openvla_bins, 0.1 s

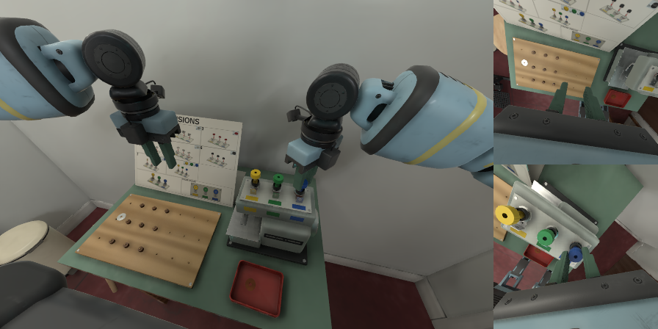R 135 41 397, 0 75 66, 82 -38 43, 25. L -198 -8 392, 0 75 66, 97 15 -17, 31. Base. Head 13 41. Camera 504, 0 -75 -66

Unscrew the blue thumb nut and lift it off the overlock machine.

128 127 127 128 137 136 93 128 128 128 128 128 128 72 128 128 128 128 128
